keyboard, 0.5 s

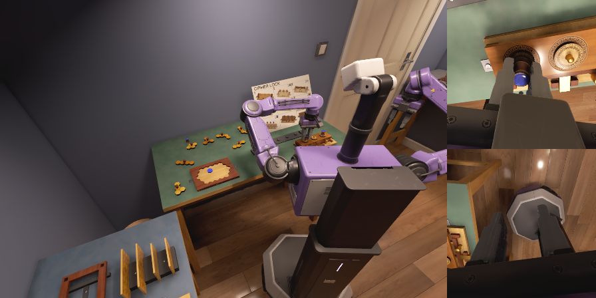R 794 557 829, 1 100 0, 59 0 -81, 40. L 419 685 925, 0 100 0, 100 0 1, 21. Base. Camera 748, -4 63 78, 100 7 0

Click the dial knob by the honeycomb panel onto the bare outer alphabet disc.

L> f15 x21
